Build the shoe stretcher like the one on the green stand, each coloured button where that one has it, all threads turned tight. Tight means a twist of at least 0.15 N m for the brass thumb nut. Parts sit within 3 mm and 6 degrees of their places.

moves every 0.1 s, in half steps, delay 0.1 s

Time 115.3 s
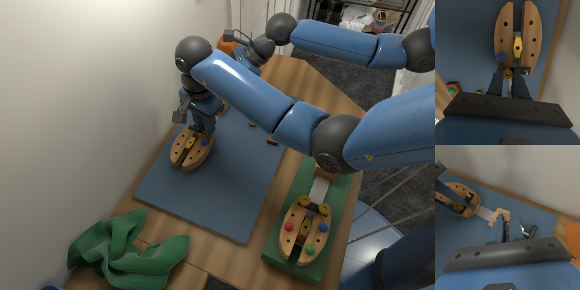C555 R486655403430570487482500598013e604619390 L479658370501600500436501577022e539606320

L500502500500618500500
L500502500500618500500
L500502500500608500510
L500502500500566500505
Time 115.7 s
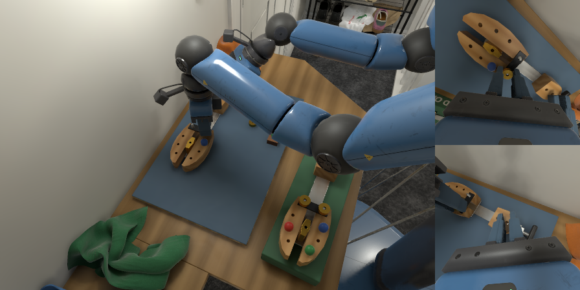C555 R486655403430570487482500598013e604619390 L479658370500600499519501598022e540606320

L500502500500522500500
L500502500500504500500
hold
hold
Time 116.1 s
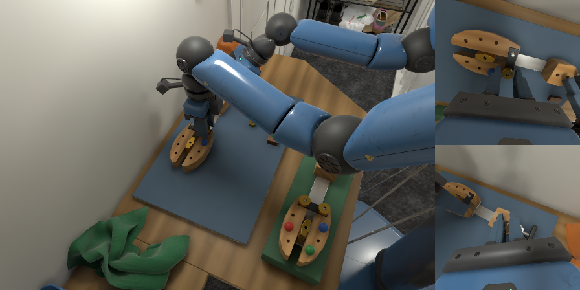C555 R486655403430570487482500598013e604619390 L479658370500600499538501593027e540606320

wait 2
L498500500500450500500
L498500500500402500500
L498500500500386500500
L500500502500384500500
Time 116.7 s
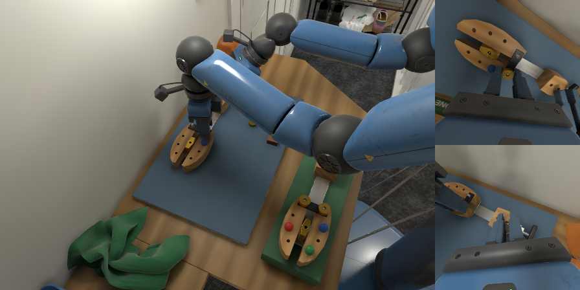C555 R486655403430570487482500598013e604619390 L479658370500600499491501600027e540606320

L500500502500384500500
L500500500500384500500
L498500500500382500500
L498500500500384500500
